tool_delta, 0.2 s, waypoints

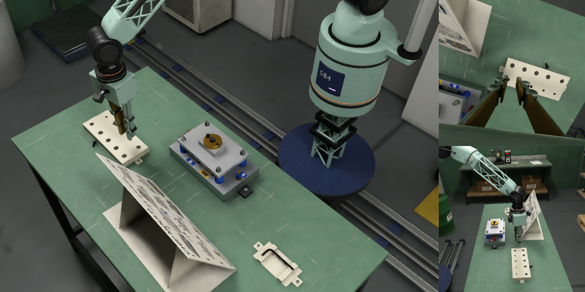R -322 1077 1031, 2 100 0, -79 1 62, 26. Base. Camera 1198, -1 75 66, 100 1 0

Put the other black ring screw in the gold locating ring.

R527547516498502478500 B500500500
